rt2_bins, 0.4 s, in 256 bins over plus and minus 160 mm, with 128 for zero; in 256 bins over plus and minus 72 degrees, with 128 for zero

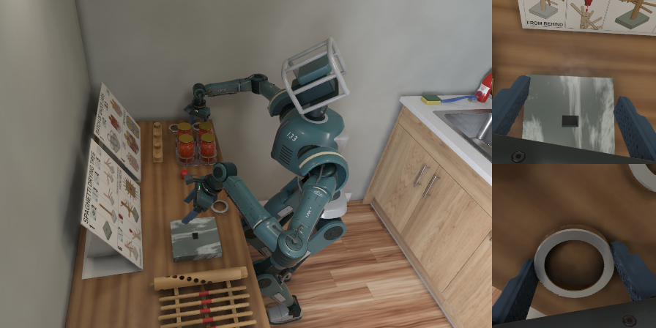R 408 -545 15, -1 0 -100, 82 -57 -1, 72. L 499 223 186, 55 -7 -83, -11 -99 1, 85. Base. Camera 535 1086 1082, -19 -76 -62, -98 16 10

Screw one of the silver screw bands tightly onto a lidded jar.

0 128 128 135 128 128 132 116 128 128 128 128 128 128 59 128 128 128
